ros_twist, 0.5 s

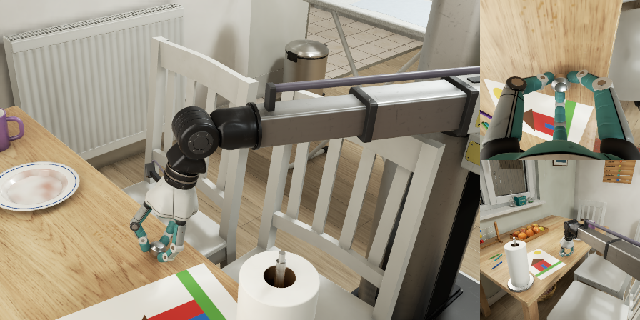R -322 -794 28, -13 -26 -96, 57 77 -29, 26, tips 0 -19 145, 18 11 146, -19 11 146. Camera 361 -1255 718, -61 60 -52, 68 74 4

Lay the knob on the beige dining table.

twist: {linear: {x: -0.006, y: -0.014, z: -0.019}, angular: {x: 0.43, y: -0.19, z: 0.00}}
gripper: {position: 0.010}
thumb: {thumb_x: 0.000, thumb_y: 0.000, thumb_z: 0.000}
index: {index_x: -0.001, index_y: -0.001, index_z: -0.002}
middle: {middle_x: 0.000, middle_y: -0.001, middle_z: 0.000}
